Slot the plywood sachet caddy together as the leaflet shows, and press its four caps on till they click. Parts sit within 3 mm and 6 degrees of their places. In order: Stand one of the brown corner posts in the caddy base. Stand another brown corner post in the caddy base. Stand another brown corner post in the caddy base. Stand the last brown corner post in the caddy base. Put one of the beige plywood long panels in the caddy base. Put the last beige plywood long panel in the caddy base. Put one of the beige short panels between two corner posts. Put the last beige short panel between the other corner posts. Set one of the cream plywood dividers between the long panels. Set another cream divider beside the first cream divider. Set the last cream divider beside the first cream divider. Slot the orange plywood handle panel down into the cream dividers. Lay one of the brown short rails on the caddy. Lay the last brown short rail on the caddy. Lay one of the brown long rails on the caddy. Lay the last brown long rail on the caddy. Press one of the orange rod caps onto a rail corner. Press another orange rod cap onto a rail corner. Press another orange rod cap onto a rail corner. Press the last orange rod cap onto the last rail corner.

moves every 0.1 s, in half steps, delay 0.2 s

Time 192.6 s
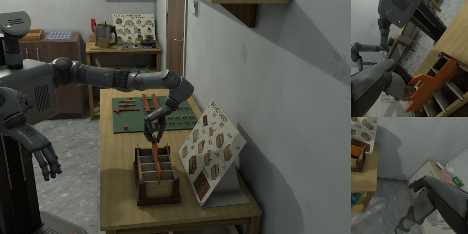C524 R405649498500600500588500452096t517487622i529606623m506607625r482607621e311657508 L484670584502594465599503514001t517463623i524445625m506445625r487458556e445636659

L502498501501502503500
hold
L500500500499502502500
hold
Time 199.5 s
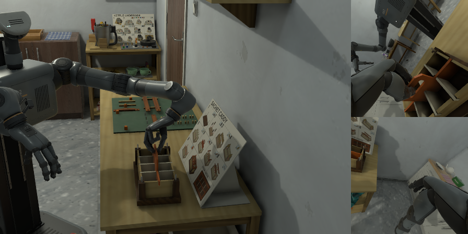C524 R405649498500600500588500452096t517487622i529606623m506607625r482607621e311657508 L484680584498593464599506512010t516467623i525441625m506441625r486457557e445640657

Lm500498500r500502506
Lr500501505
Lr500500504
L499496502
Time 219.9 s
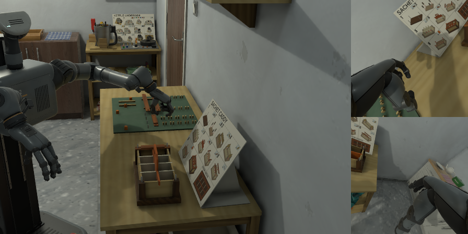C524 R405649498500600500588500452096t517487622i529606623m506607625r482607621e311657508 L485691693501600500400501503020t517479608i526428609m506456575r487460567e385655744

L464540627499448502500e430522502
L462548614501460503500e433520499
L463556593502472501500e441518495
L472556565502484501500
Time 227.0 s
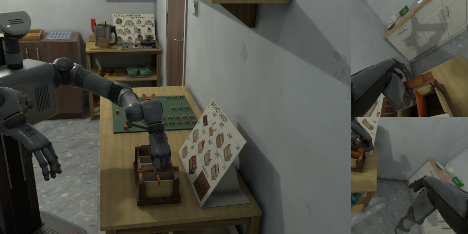C524 R405649498500600500588500452096t517487622i529606623m506607625r482607621e311657508 L488685550500600500462500593009t517472607i525437609m506455564r487458557e442650653

L499502502
L502502501
hold
L500500500
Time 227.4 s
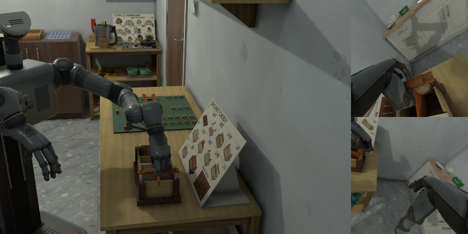C524 R405649498500600500588500452096t517487622i529606623m506607625r482607621e311657508 L488686550500600500462500592009t517472607i525437609m506455564r487458557e442650653

hold
hold
L501506503
L501512503498500499500
L502514501
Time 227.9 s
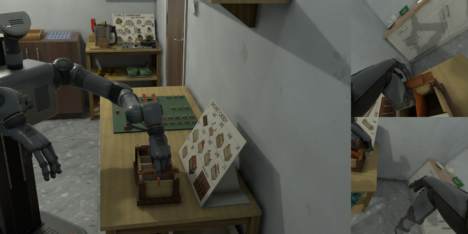C524 R405649498500600500588500452096t517487622i529606623m506607625r482607621e311657508 L488687550500600500462500592009t517472607i525437609m506455564r487458557e442650653

L502512501497500501500
L500514500497500501500
L500516500
L501520498
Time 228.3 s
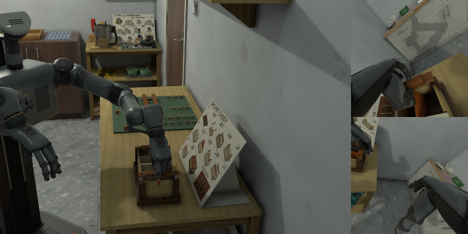C524 R405649498500600500588500452096t517487622i529606623m506607625r482607621e311657508 L488690550500600498462501592009t517472607i525437609m506455564r487458557e441652654

L501522498
L501520498
L501518498
L501512498
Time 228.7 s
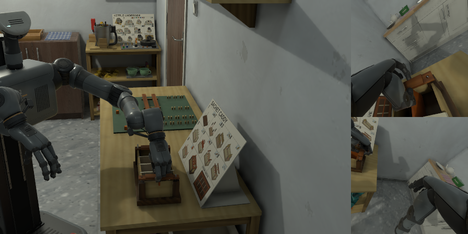C524 R404649498500600500588500452096t517487622i529606623m506607625r482607621e311657508 L488694550500600498462502592009t517472607i525438609m506455564r487458557e441654653

hold
hold
L500500500
L502498501
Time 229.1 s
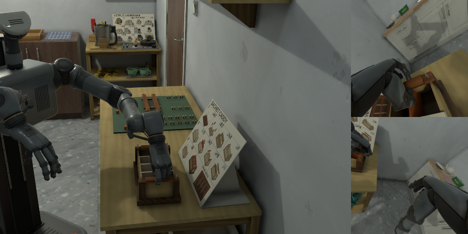C524 R405649498500600500588500452096t517487622i529606623m506607625r482607621e311657508 L488696550500600498462502592009t517472607i525438609m506455564r487458557e440655653

hold
L504498499
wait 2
L504500499501502498500
L503500499502500494500
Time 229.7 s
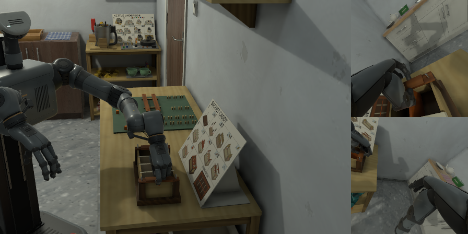C524 R404649498500600500588500452096t517487622i529606623m506607625r482607621e311657508 L489695550500600498462502593009t517472608i525438609m506455564r487458557e440654653

L503502499502500494500
L503504499500500494500
hold
L501504498
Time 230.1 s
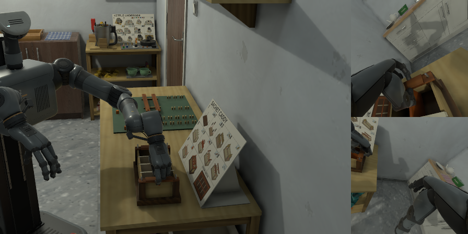C524 R404649498500600500588500452096t517487622i529606623m506607625r482607621e311657508 L489695550503600499463502593009t517472607i525438609m506455564r487458557e440655654

hold
hold
hold
Lt500496499i500506497r500499500
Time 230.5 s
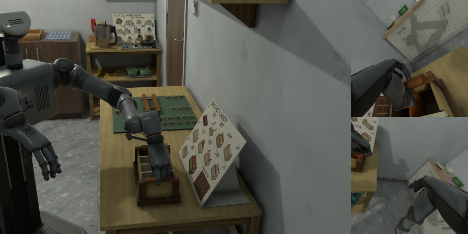C524 R404649498500600500588500452096t517487622i529606623m506607625r482607621e311657508 L489696550504600499463503593009t517472607i525438609m506455564r487458557e440655654

Lt500499500i500502499r500499500
Lt500501500i500499500r500501500
Lt500501500r500501500
Lt500502500i500498500
Lt500503500i500497500
Lt500506501i501493500m500500502r500500502
Lt501507500i501493500m500501505r500501505
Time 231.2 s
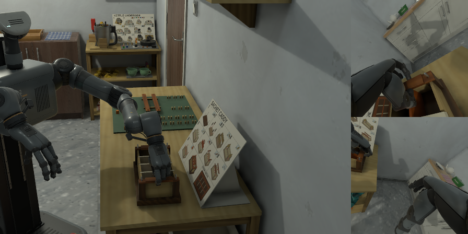C524 R405649498500600500588500452096t517487622i529606623m506607625r482607621e311657508 L489696550504600499463503593013t517475608i526435609m506455564r487458557e440655654

Lt500504500m500500506r500501505
Lt500500499m500500506r500501506
Lm500500506r500501505
hold
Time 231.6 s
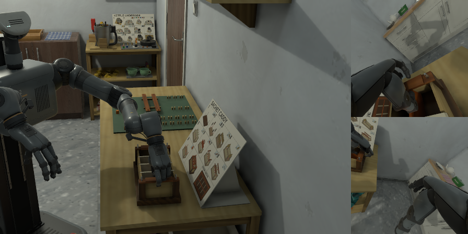C524 R405649498500600500588500452096t517487622i529606623m506607625r482607621e311657508 L489696550504600499463503593022t517481608i526428609m506456570r487459562e440655654

L500496500t500499500r500500502
L500482500m500500501
L499464502
L499446502m500500501
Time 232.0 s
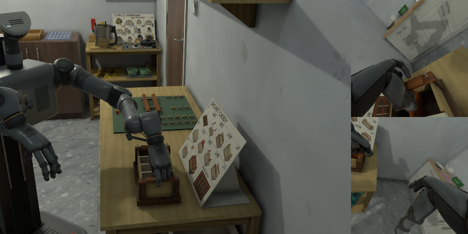C524 R405649498500600500588500452096t517487622i529606623m506607625r482607621e311657508 L489695550504600499463503593021t517479607i526428609m506456574r487460566e441654654

L500436500
L498442499
L498458499
L500478500
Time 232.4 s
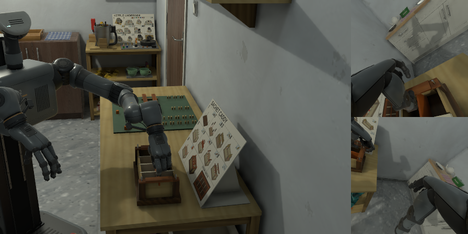C524 R405649498500600500588500452096t517487622i529606623m506607625r482607621e311657508 L489683550504600498463503593020t517479607i526428609m506456575r487460566e442650654

hold
hold
hold
hold
Lt500502504i500496505m500500504
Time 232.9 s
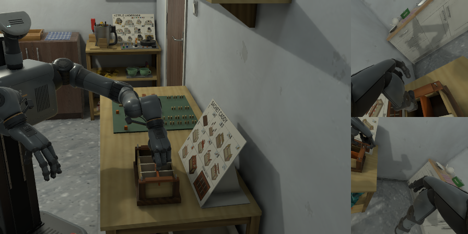C524 R405649498500600500588500452096t517487622i529606623m506607625r482607621e311657508 L489680550504600499463503593020t517479607i526428609m506456575r487460566e442648653

Lt500510512i501486513m500496521
Lt499524515i502474514m500475541
Lt500528510i502472508m500451542
Lt500523503m500443527
Lm500464508
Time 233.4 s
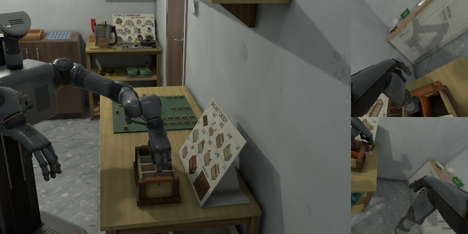C524 R405649498500600500588500452096t517487622i529606623m506607625r482607621e311657508 L489680550504600499463503593078t517505623i529397624m506423621r487460566e442649653

Lt500505499i500498499m500481500
Li500499500
hold
L499496502t500498501i500502501m500504500
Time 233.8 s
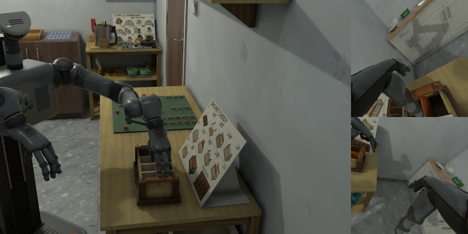C524 R405649498500600500588500452096t517487622i529606623m506607625r482607621e311657508 L489680550504600499463503593096t517513622i529396624m506395624r487460566e442649653

L498478506t500492502i499509501m500510500
L496458513t500489501i499511501m500513500e510476514
L487438538t500489501i499512500m500512500e515476539
L479430569t500488500i499510499m500512500
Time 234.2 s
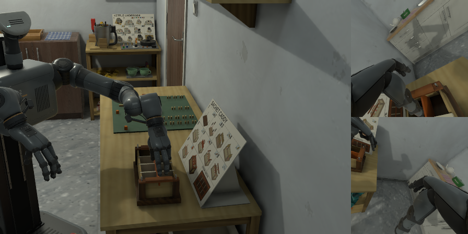C524 R405649498500600500588500452096t517487622i529606623m506607625r482607621e311657508 L488675551504600499463503593086t517506624i528403625m506403624r487460566e443646655

L474438599t500488500i499511500m500512500
L471452619t500488500i499512500m500512500
L469470631t500489500i499512500m500512500
L470482633t500489500i499510500m500505500
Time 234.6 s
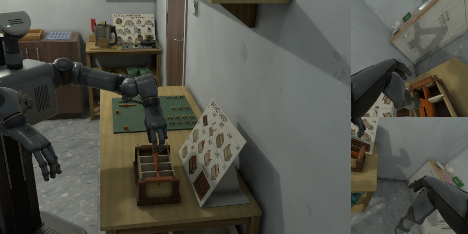C524 R405649498500600500588500452096t517487622i529606623m506607625r482607621e311657508 L483662570505600498463504593057t517491624i527417625m506418624r487460566e445645674

L472488634t500492500i500505500m500505500
L474494637t500500499i500501500m500502500
L476500637t500496499i500504499m500506499r500500499e444480631
L479502634t500498500i500501500m500501500r500500501e431468627
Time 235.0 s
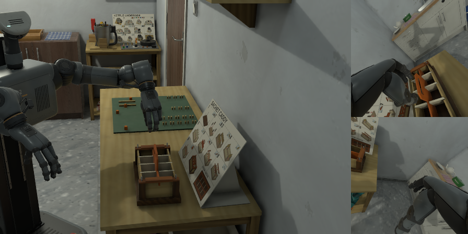C524 R405649498500600500588500452096t517487622i529606623m506607625r482607621e311657508 L477659599505600498463504593039t517481624i526426625m506426624r487460566e439645702

L483504621t500496500i500502500m500501500r500500499e426462610
Re498500499 L486506607t500500501i500499501m500498501r500500501e423446592
L487508597i500499500e421444579
Re503500499 L487506589501498503500e433494556
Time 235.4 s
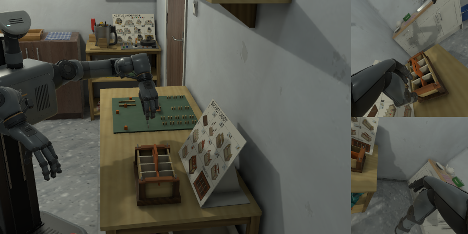C524 R405649498500600500588500452096t517487622i529606623m506607625r482607621e311657509 L473660625505600498463504593035t517479623i526428625m506427624r487460566e424636726

L489508585501494503500e448550537
L491510590501492503500e448572531
L493512609502484501500
L491516630502474501500
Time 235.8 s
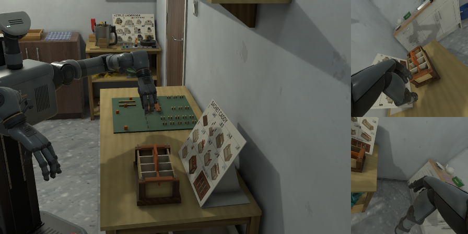C524 R405649498500600500588500452096t517487622i529606623m506607625r482607621e311657508 L470661644504600498460503592037t517480624i526427625m506427625r487460567e410643736

L489518640501466503500
L491520640501462503500
L494522639501458503500
L496522640503456503500
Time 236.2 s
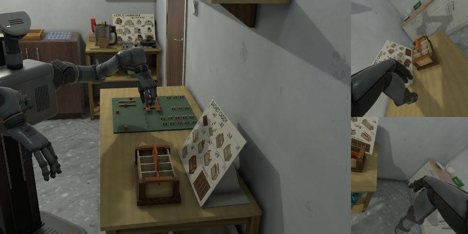C524 R404649498500600500588500452096t517487622i529606623m506607625r482607621e311657508 L468665672504600499440503580037t517480624i526427625m506426625r487460567e391659741

L498524640503456503500
L498526639501454503500
L500528639501452503500
L500528639501452503500e446510497
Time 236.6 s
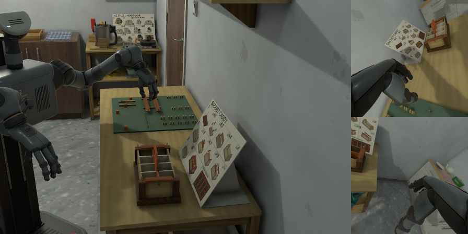C524 R405649498500600500588500452096t517487622i529606623m506607625r482607621e311657508 L467669701503600501418502557037t517480624i526427625m506426625r487460567e375667741

L503530638499454502500e456506498
L505532639499454502500
L505534637501456503500
L508536635502458501500
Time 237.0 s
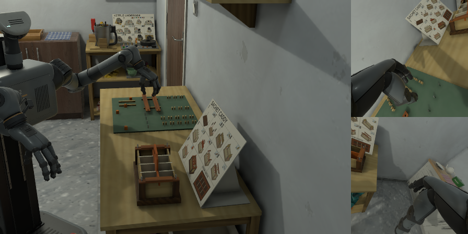C524 R404649498500600500588500452096t517487622i529606623m506607625r482607621e311657508 L468675730501600501403501526037t517480624i526427625m506426625r487460567e366669741

L510540634500460500500
L511544632500462500500
L514550631502466501500
L513556625502470501500
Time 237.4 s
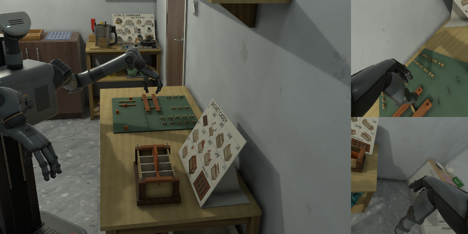C524 R405649498500600500588500452096t517487622i529606623m506607625r482607621e311657508 L470683759501600501400501497037t517480624i526427625m506426625r487460567e366669740

L513562606500482500500
L511566582
L508558547502498501500
L504546518
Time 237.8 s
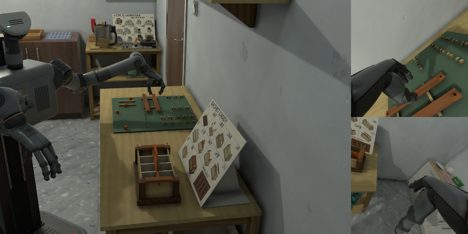C524 R405649498500600500588500452096t517487622i529606623m506607625r482607621e311657508 L473695781500600500401500484037t517480624i526427625m506426625r487460567e372669741

L501530504
L497516501
L498508499
Le495496503
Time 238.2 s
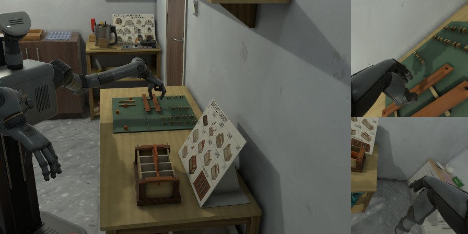C524 R405649498500600500588500452096t517487622i529606623m506607625r482607621e311657508 L473702784500600501401500483037t517480624i526427625m506426625r487460567e372671740

hold
hold
L500516500498500499500
L500534500
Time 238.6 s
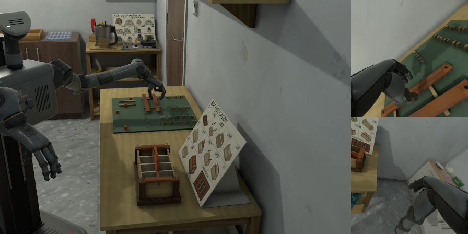C524 R405649498500600500588500452096t517487622i529606623m506607625r482607621e311657508 L473703784500600501401500483037t517480624i526427625m506426625r487460567e372670740

L500538500
L498530499
L498518499
L500508500
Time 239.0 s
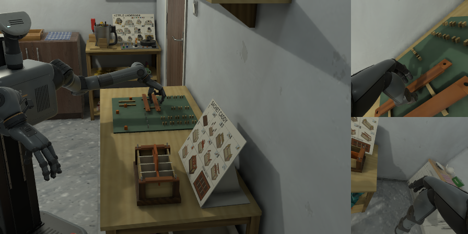C524 R405649498500600500588500452096t517487622i529606623m506607625r482607621e311657508 L473710784500600500401500483037t517480624i526427625m506426625r487460567e372672739

hold
hold
hold
Lt500494500i500505500m500506500
hold
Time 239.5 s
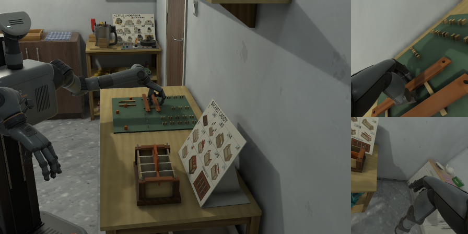C524 R405649498500600500588500452096t517487622i529606623m506607625r482607621e311657508 L473711784500600500401500483037t517480624i526427625m506426625r487460567e372673738

Lt500494500m500506500
Lt500494500i500505500m500506500
Lm500506500
Lt500495500i500505500m500506500
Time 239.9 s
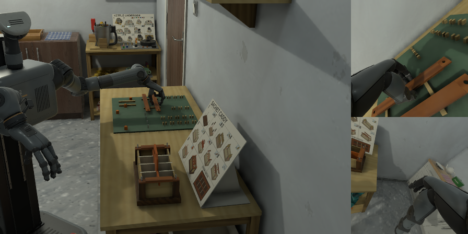C524 R405649498500600500588500452096t517487622i529606623m506607625r482607621e311657508 L473711784500600500401500483024t517473624i525432625m506434625r487460567e372673738

Lt500500499i500505500m500500499
Lt500493498i500502499m500503498r500500499
Lt501487497i500503499m500505498r500500497
Lt502483495i500504498m500507497
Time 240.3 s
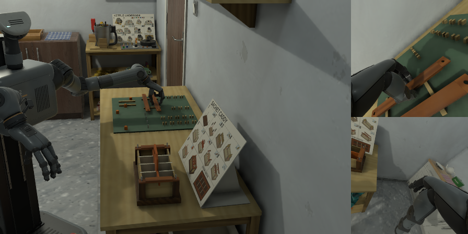C524 R405649498500600500588500452096t517487622i529606623m506607625r482607621e311657508 L473711784500600500401500483021t517473624i525436625m506436625r487460567e372673738

L500492500t502485496i500505498r500500497
L500480500i500506498m500508497r500500497
L502464494r500500497
L506448483r500500497
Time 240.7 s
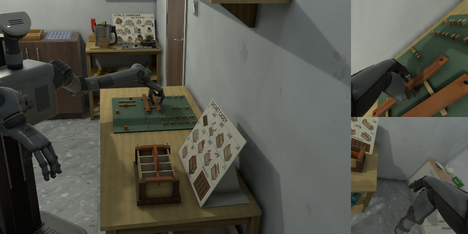C524 R405649498500600500588500452096t517487622i529606623m506607625r482607621e311657508 L473709784500600500401500483019t517471624i525434624m506435625r487460563e372672739

L516438457
L531436426r500500497
L538442403
L541452389
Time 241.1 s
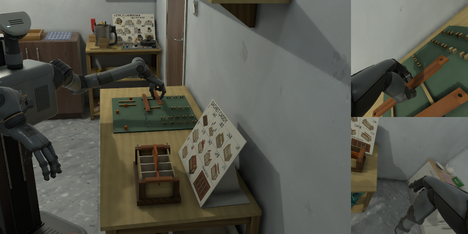C524 R405649498500600500588500452096t517487622i529606623m506607625r482607621e311657508 L477697775500600500401500483019t517471624i525434624m506435625r487460560e372670740

L539462382t501487496r500499498
L538468378
L536472377
L535474375r500498499e537492497
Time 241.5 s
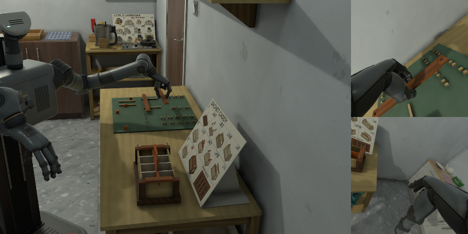C524 R405649498500600500588500452096t517487622i529606623m506607625r482607621e311657508 L485688750500600501402500483019t517471623i525435624m506436625r487459557e377670739

L531476373e541488497
L529478375498502499500
L527480374
L526482372
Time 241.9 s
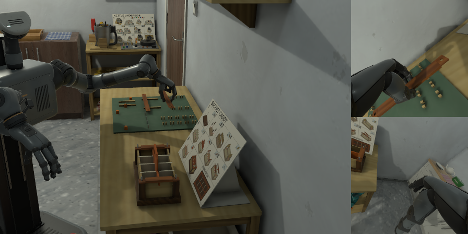C524 R405649498500600500588500452096t517487622i529606623m506607625r482607621e311657508 L493683722500600500401500483019t517471623i525435624m506436625r486457556e387668738

L524484371
L522486370
L519486372
L519486372500502500500
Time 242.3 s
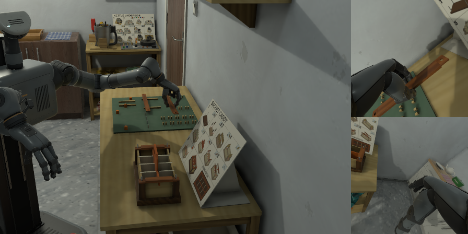C524 R405649498500600500588500452096t517487622i529606623m506607625r482607621e311657508 L498680694500600500401500483019t517471623i525435624m506436625r486457556e401665734

L517486371
L514488370
L512490369
L510492368
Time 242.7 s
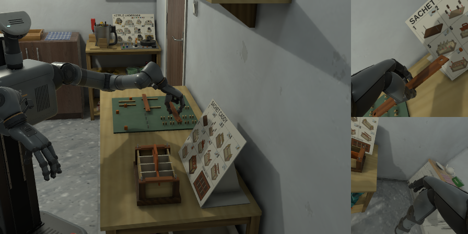C524 R405649498500600500588500452096t517487622i529606623m506607625r482607621e311657508 L502677666500600501401500484019t517471623i525435624m506436625r486457556e418662724

L506492367
L504492367
L504494368
L502494368e543490401
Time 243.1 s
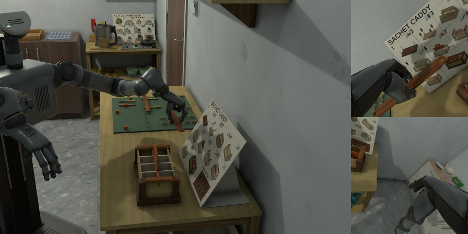C524 R405649498500600500588500452096t517487622i529606623m506607625r482607621e311657508 L504676634500600501401500484019t517471623i525435624m506436625r486457556e433662704

L497496368e534490397
L495498370e525490392
L492502371498502499500e516488394
L492504373e507484395
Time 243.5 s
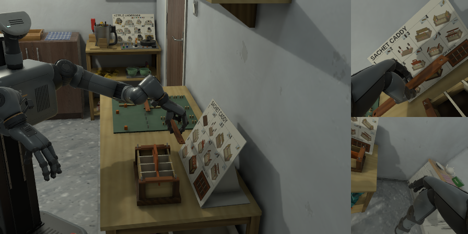C524 R405649498500600500588500452096t517487622i529606623m506607625r482607621e311657508 L503675609500600501401500484019t517471623i525435624m506436625r486457556e441660681

L489510387e500484405
L490516408
L492522441
L496524469
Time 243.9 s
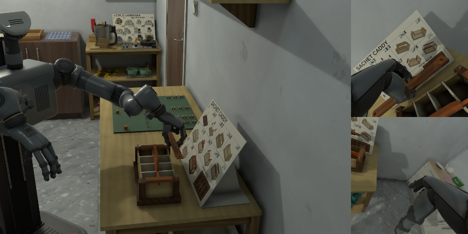C524 R404649497500600500588500452096t517487622i529606623m506607625r482607621e311657508 L501678585500600501401500484019t517471623i525435624m506436625r486457556e441657660

L499522491t500487497
L500518500
L500512500
L500508500
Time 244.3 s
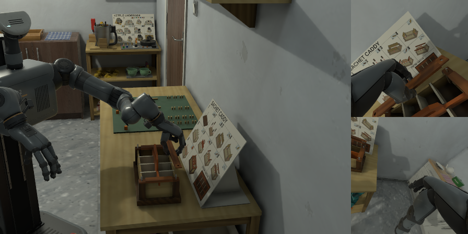C524 R405649498500600500588500452096t517487622i529606623m506607625r482607621e311657508 L501682581500600500401500484019t516471624i525435624m506436625r486457556e440658657

hold
hold
L499500502
hold
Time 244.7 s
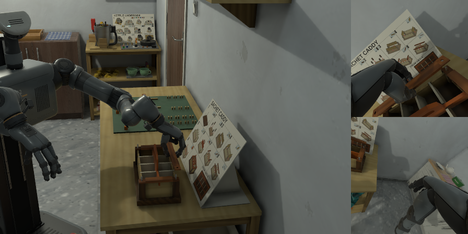C524 R405649498500600500588500452096t517487622i529606623m506607625r482607621e311657508 L501683581500600500401500484019t516471624i525435624m506436625r486457556e440658657

L500500500
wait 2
L498508499504502501500
L498518499506504502500
L499518497504504501500
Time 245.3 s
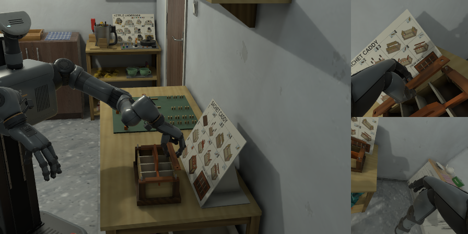C524 R405649498500600500588500452096t517487622i529606623m506607625r482607621e311657508 L501684581500600500401500484019t516471624i525435624m506436625r486457556e440659657

L500512500
L500506500
hold
hold
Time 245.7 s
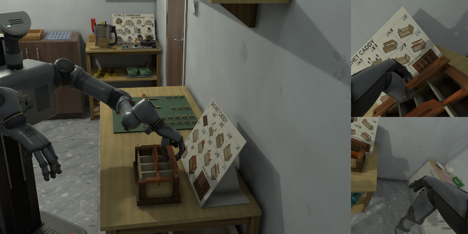C524 R405649498500600500588500452096t517487622i529606623m506607625r482607621e311657508 L501687580499600503401499487019t516471624i525435624m506436625r486457556e439659657

hold
L499500502
L499502502
L499506502
L500510500
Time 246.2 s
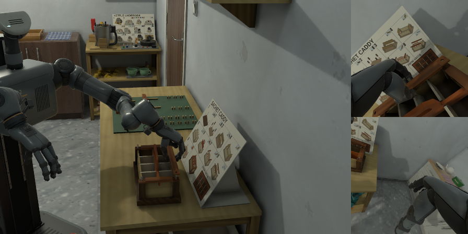C524 R405649498500600500588500452096t517487622i529606623m506607625r482607621e311657508 L501687581499600503401499487019t516471624i525435624m506436625r486457556e439660657

L500508500
L500506500
hold
hold
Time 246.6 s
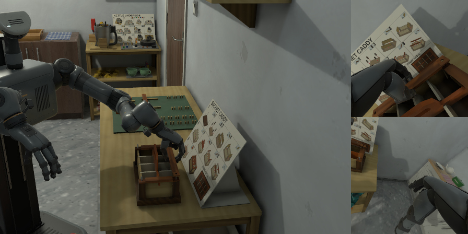C524 R405649498500600500588500452096t517487622i529606623m506607625r482607621e311657508 L501689580499600503401499487019t516471624i525435624m506436625r486457556e439660657

Lt502486496
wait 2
L502508501
L504518501
L501518503
